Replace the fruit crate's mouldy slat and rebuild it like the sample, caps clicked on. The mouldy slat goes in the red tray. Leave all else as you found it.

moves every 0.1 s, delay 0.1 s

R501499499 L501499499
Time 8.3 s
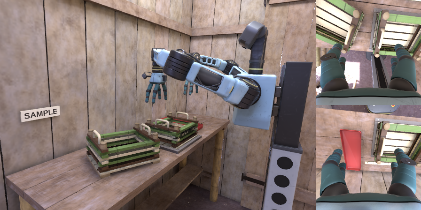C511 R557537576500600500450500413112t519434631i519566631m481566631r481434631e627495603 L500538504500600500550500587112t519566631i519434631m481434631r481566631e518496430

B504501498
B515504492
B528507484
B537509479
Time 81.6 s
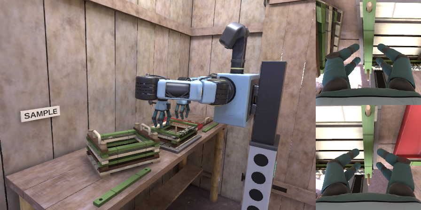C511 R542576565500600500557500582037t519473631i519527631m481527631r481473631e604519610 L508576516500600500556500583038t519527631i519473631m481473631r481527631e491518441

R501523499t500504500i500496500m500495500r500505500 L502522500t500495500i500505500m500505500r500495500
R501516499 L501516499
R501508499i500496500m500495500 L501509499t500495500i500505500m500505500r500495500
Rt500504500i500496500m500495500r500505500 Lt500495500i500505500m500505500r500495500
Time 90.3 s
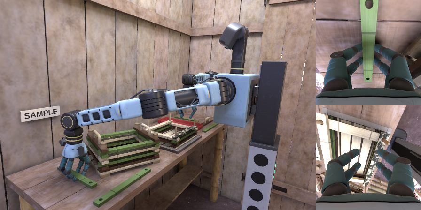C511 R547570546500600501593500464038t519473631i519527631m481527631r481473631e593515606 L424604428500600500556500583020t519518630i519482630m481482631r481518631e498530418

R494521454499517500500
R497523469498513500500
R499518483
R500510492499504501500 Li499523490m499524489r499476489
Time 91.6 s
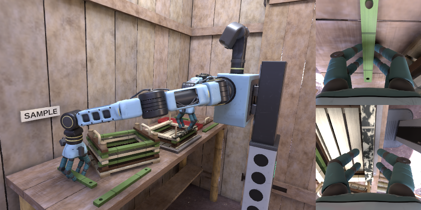C511 R544582527500600500582500443038t519473631i519527631m481527631r481473631e578519595 L424604428500600500556500583020t519518630i519482630m481482631r481518631e498529418

R501512500 Li499523490m499524489r499476489
Rt500505500i500496500r500504500 Li499523490m499524489r499476489
R501502500t500505500i500496500m500495500r500504500 Li499523490m499524489r499476489
Rt500505500i500496500m500495500r500504500 Li499523490m499524489r499476489
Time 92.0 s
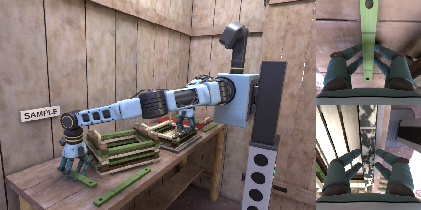C511 R544587527500600500582500443029t519478631i519523631m481523631r481477631e578522595 L424604428500600500556500583020t519518630i519482630m481482631r481518631e498529418

Rt499505500i500496500r500504500 Li499523490m499524489r499476489
Rt499500500i500496500m500501500r500504500 Li499523490m499524489r499476489
Ri500501500m500501500r500504500 Li498523490m499524489r499476489
R501494500t500505499i500496499m500494499r500504499 Li498523490m498524489r498476489
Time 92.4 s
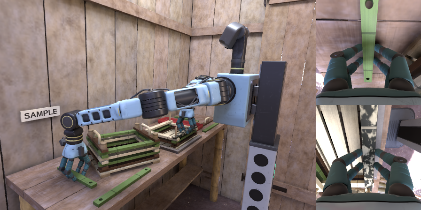C511 R544587527500600500582500443024t518480631i519521631m481521631r481481631e578522595 L424604428500600500556500583020t519518630i519482630m481482631r481518631e498529418

R501485500t500511496i500486495m500484495r500513495 Li498523490m498524489r498476489
R501475500t500516494i500477491m500476491r500521491 Li498523490m498524489r498476489
R501467500t500517493i500475490m500475489r500523490 Li498523490m498524489r498476489
R501463500i500476490 Li498523490m498524489r498476489
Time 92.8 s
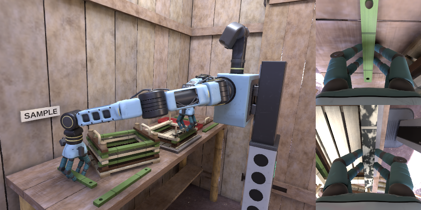C511 R544582527500600500582500443020t518483631i519519631m481519631r481483630e578520595 L424604428500600500556500583020t519518630i519482630m481482631r481518631e498529418

R501461500 Li498523490m498524489r498476489
R502461505500496500500 Li498523490m498524489r498476489
R502460512500490500500 Li498523490m498524489r498476489
R502462523500484500500 Li498523490m498524489r498476489
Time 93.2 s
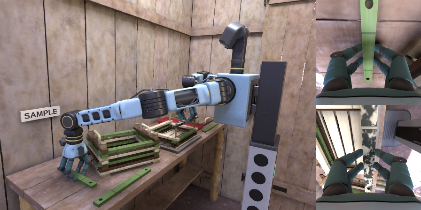C511 R544569528500600500583500445020t518483631i519519631m481519631r481483630e579515596 L424604428500600500556500583020t519518630i519482630m481482631r481518631e498529418

R502467536500480499500 Li498523490m498524489r498476489
R503473546500478499500 Li498523490m498524489r498476489
R503480552500476500500 Li498523490m498524489r498476489
R503486555500476500500 Li498523490m498524489r498476489
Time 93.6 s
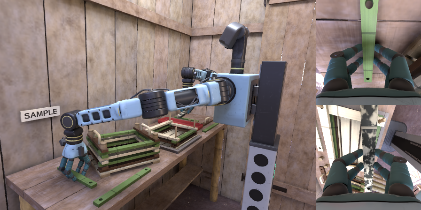C511 R544559540500600500593500464020t518483631i519519631m481519631r481483630e587511601 L424604428500600500556500583020t519518630i519482630m481482631r481518631e498529418

R503493557501476500500 Li498523490m498524489r498476489
R503499558501476500500 Li498523490m498524489r498476489
R504506558501476500500 Li498523490m498524489r498476489
R504512557500476500500 Li498523490m498524489r498476489
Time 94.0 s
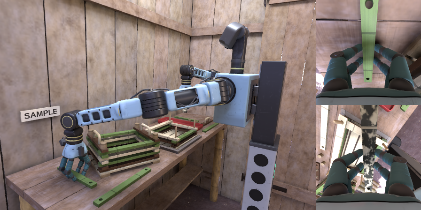C511 R544556558500600500600500491020t518483631i519519631m481519631r481483630e599513608 L424604428500600500556500583020t519518630i519482630m481482631r481518631e498529418

R504519555500476500500 Li498523490m498524489r498476489
R503523554501476500500 Li498523490m498524489r498476489
R503526552501476500500e527511506 Li498523490m498524489r498476489
R503527551501476500500e523509504 Li498523490m498524489r498476489
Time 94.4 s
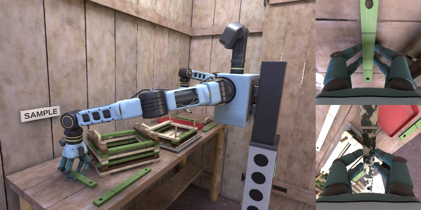C511 R545562576500600499598500518020t518483631i519519631m481519631r481483630e611517612 L424604428500600500556500583020t519518630i519482630m481482631r481518631e498529418

R503528551501476500500e521508503 Li498523490m498524489r498476489
R503529552501476501500 Li498523490m498524489r498476489
R503529552501476501500 Li498523490m498524489r498476489
R503529551501476501500 Li498523490m498524489r498476489
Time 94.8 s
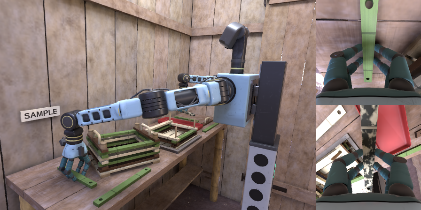C511 R545571592500600499590500544020t518483631i519519631m481519631r481483630e618520613 L424604428500600500556500583020t519518630i519482630m481482631r481518631e498529418

R503529551501476500500 Lt501487496i498523490m498524489r498476489
R503532549501476500500 Li498523490m498524489r498476489
R503535546501476500500 Li498523490m498524489r498476489
R503537538501478501500 Lt500486495i498523490m498524489r498476489
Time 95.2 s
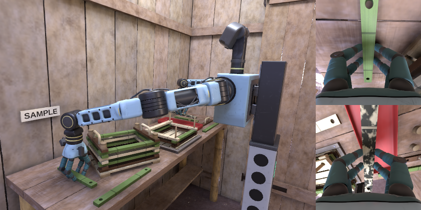C511 R546581609501600499575500567020t518483631i519519631m481519631r481483630e622523614 L424604428500600500556500583020t519518630i519482630m481482631r481518631e498529418

R502535527501481501500 Li498523490m498524489r498476489
R501528516501486501500 Li498523490m498524489r498476489
R501517507 Li498523490m498524489r498476489
Li498523490m498524489r498476489
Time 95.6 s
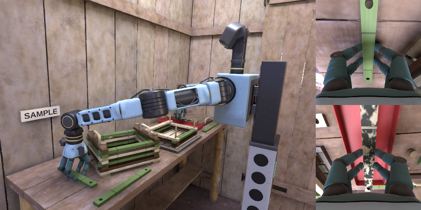C511 R546592618500600500560500580020t518483631i519519631m481519631r481483630e622527613 L424604428500600500556500583020t519518630i519482630m481482631r481518631e498529418

R501502500500499500500 Li498523490m498524489r498476489
Li498523490m498524489r498476489
R501500500 Li498523490m498524489r498476489
Li498523490m498524489r498476489
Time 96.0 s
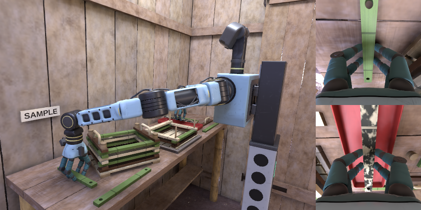C511 R546593618500600500558500581020t518483631i519519631m481519631r481483630e622527613 L424604428500600500556500583020t519518630i519482630m481482631r481518631e498529418

R500501500 Li498523490m498524489r498476489
R498506501500499501500 Li498523490m498524489r498476489
R496512502500498501500 Li498523490m498524489r498476489
R497518502 Li498523490m498524489r498476489
R498522501 Li498523490m498524489r498476489
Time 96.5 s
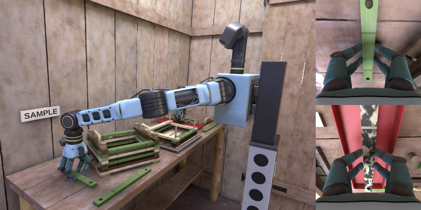C511 R546595618500600500557500582020t518483631i519519631m481519631r481483630e621528613 L424604428500600500556500583020t519518630i519482630m481482631r481518631e498529418

R500520500 Li498523490m498524489r498476489
R500516499 Li498523490m498524489r498476489
R501509499 Li498523490m498524489r498476489
Li498523490m498524489r498476489
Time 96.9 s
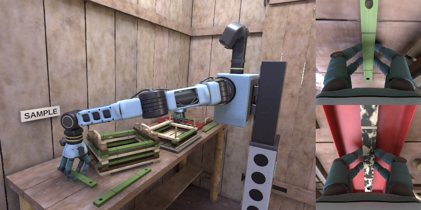C511 R545601619500600500557500582020t518483631i519519631m481519631r481483630e620530613 L424604428500600500556500583020t519518630i519482630m481482631r481518631e498529418

Li498523490m498524489r498476489
Li498523490m498524489r498476489
Li498523490m498524489r498476489
Li498523490m498524489r498476489
R501500500t500508497i500488496m500487495r500511496 Li498523490m498524489r498476489
Rt500499500i500499500m500499500r500500501 Li498523490m498524489r498476489
R501501500t500498500i500502500m500502500r500498500 Li498523490m498524489r498476489
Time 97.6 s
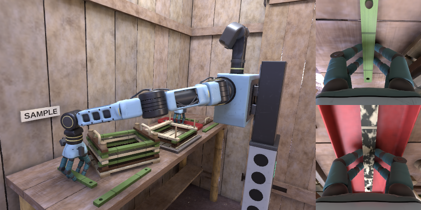C511 R545602618500600500557500582020t518483631i519520631m481519631r481482630e620531613 L424604428500600500556500583020t519518630i519482630m481482631r481518631e498529418

Rt500496500i500504500m500504500r500496500 Li498523490m498524489r498476489
R501496500t500492500i500508500m500508500r500493500 Li498523490m498524489r498476489
R501488500t500492500i500509500m500509500r500492500 Li498523490m498524489r498476489
R499479499500504500500t500495500i500505500m500506500r500495500 Li498523490m498524489r498476489
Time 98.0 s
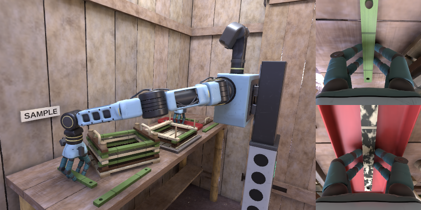C511 R545602618500600500557500582033t518476631i519525631m481524631r481477631e620530613 L424604428500600500556500583020t519518630i519482630m481482631r481518631e498529418

R495473495500511500500i500501500m500502500 Li498523490m498524489r498476489
R489472491500517500500i500499500m500499500 Li498523490m498524489r498476489
R483475486500521500500e483492499 Li498523490m498524489r498476489
R478479483500523500500i500499500e477493498 Li498523490m498524489r499476489
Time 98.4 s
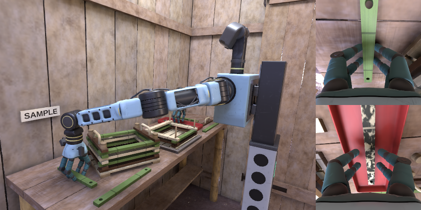C511 R543594617499600500566500575039t518473631i519528631m481528631r481473631e618528613 L424604428500600500556500583020t519518630i519482630m481482631r481518631e498529418

R476484480500524500500e474494497 Li498523490m499524489r499476489
R474487479500524500500 Li499523490m499524489r499476489
R473490478500523500500 Li499523490m499524489r499476489
R473491478500523500500 Li499523490m499524489r499476489
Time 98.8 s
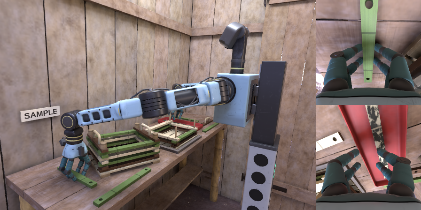C511 R536589611500600500582500557038t518473631i519528631m481527631r481473631e612526612 L424604428500600500556500583020t519518630i519482630m481482631r481518631e498529418

R472492478500523500500 Li499523490m499524489r499476489
R473493478500523500500 Li499523490m499524489r499476489
R472493478500523500500 Li499523490m499524489r499476489
R473494478500523501500 Li499523490m499524489r499476489
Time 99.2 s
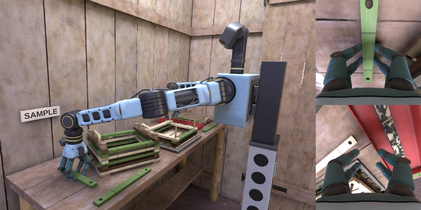C511 R526587604500600500594500534038t518473631i519527631m481527631r481473631e603526610 L424604428500600500556500583020t519518630i519482630m481482631r481518631e498529418

R473494478500524501500 Li499523490m499524489r499476489
R473494478500524501500 Li499523490m499524489r499476489
R472495478500524500500 Li499523490m499524489r499476489
R472495478500523500500 Li499523490m499524489r499476489
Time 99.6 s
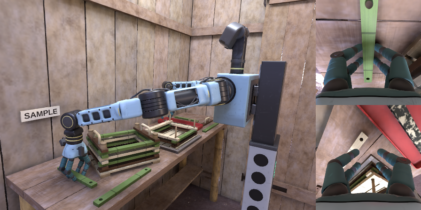C511 R517585597500600500600500508038t518473631i519527631m481527631r481473631e593526606 L424604428500600500556500583020t519518630i519482630m481482631r481518631e498529418

R472496478500523500500 Li499523490m499524489r499476489
R473497478500523501500 Li499523490m499524489r499476489
R473498478500523501500 Li499523490m499524489r499476489
R473501478500523501500 Li499523490m499524489r499476489
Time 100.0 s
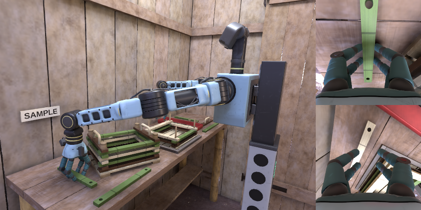C511 R506583589501600500598499478038t518473631i519527631m481527631r481473631e581526598 L424604428500600500556500583020t519518630i519482630m481482631r481518631e498529418

R473504478501523501500 Li499523490m499524489r499476489
R476509480501522500500 Li499523490m499524489r499476489
R481514484500521500500 Li499523490m499524489r499476489
R488515490500516501500 Li499523490m499524489r499476489
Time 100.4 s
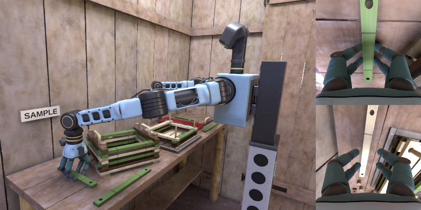C511 R499585583500600500590500457038t518473631i519527631m481527631r481473631e575526591 L424604428500600500556500583020t519518630i519482630m481482631r481518631e498529418

R494510495500510501500 Li499523490m499524489r499476489
Li499523490m499524489r499476489
R501501500 Li499523490m499524489r499476489
Li499523490m499524489r499476489
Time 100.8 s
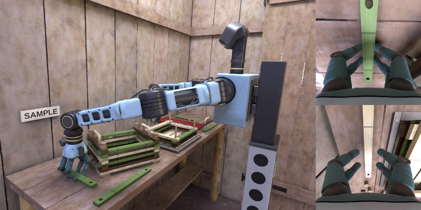C511 R495588580500600500583500444038t518473631i519527631m481527631r481473631e572528587 L424604428500600500556500583020t519518630i519482630m481482631r481518631e498529418

Li499523490m499524489r499476489
Li499523490m499524489r499476489
Li499523490m499524489r499476489
R501504500 Li499523490m499524489r499476489
R501512500 Li499523490m499524489r499476489
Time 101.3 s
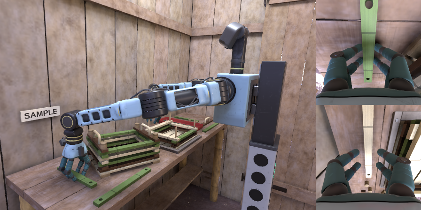C511 R495589580500600500583500444038t518473631i519527631m481527631r481473631e572528587 L424604428500600500556500583020t519518630i519482630m481482631r481518631e498529418

R501523500
R501533500
R501535500
R502530500
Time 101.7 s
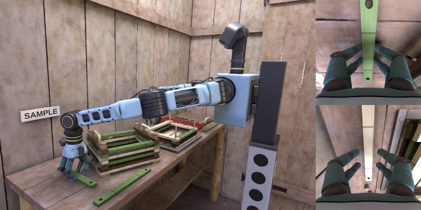C511 R495595580500600500583500444038t518473631i519527631m481527631r481473631e571531586 L424604428500600500556500583020t519518630i519482630m481482631r481518631e498529418

R502520500t500505500i500495500m500495500r500505500
R502512500
Rt500505500i500495500m500495500r500505500
Rt500505500i500495500m500495500r500505500
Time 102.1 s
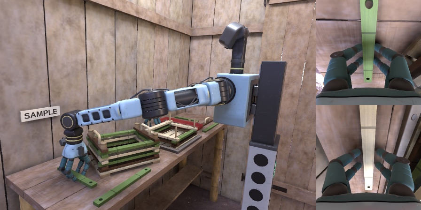C511 R495603580500600500583500444032t518476631i519524631m481524631r481476631e571535584 L424604428500600500556500583020t519518630i519482630m481482631r481518631e498529418

Rt500505500i500495500m500495500r500505500
Rt500505500i500495500m500495500r500505500
Rt501500500i500499500m500499500r500502500
Rt500505498i500491497m500491497r500509497
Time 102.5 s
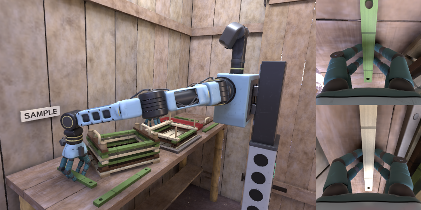C511 R495603580500600500583500444023t519481631i519520631m481520631r481480631e571535584 L424604428500600500556500583020t519518630i519482630m481482631r481518631e498529418

R502494499t500512496i500482493m500482493r500518493
R503482498t500516493i500475489m500475489r500524489
R507466494
R512452488
R518443481
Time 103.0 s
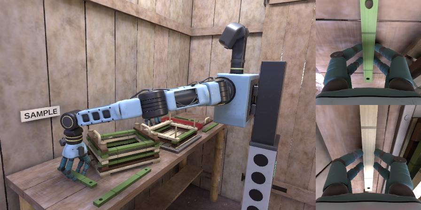C511 R496597579500600500583500444020t519483630i519519631m481519631r481482630e572533586 L424604428500600500556500583020t519518630i519482630m481482631r481518631e498529418

R523439477
R526438474
R528439472
R530443469
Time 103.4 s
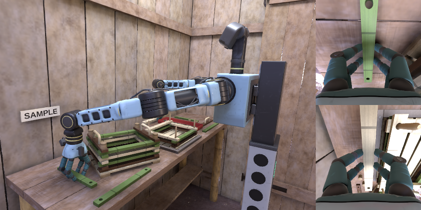C511 R503578572499600500583501444020t519483630i519519631m481519631r481482630e576525593 L424604428500600500556500583020t519518630i519482630m481482631r481518631e498529418

R532449466
R536459463
R539469459
R543481455
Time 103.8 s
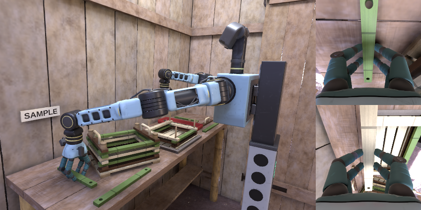C511 R513562561499600500583501444020t519483630i519519631m481519631r481482630e580518597 L424604428500600500556500583020t519518630i519482630m481482631r481518631e498529418

R546491452
R548499449
R549504448
R548509449499501499500
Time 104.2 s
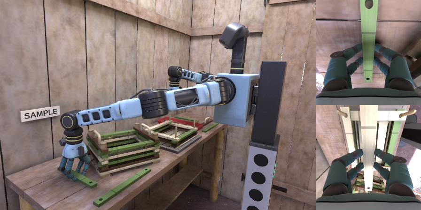C511 R527559545499600501583501444020t519483630i519519631m481519631r481482630e582517598 L424604428500600500556500583020t519518630i519482630m481482631r481518631e498529418

R546514452
R538520460
R528524471
R517522483
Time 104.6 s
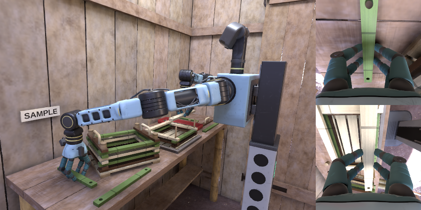C511 R541564531499600501582501443020t519483630i519519631m481519631r481482630e580519596 L424604428500600500556500583020t519518630i519482630m481482631r481518631e498529418

R509514491t500513495
hold
R502502499
R502500500
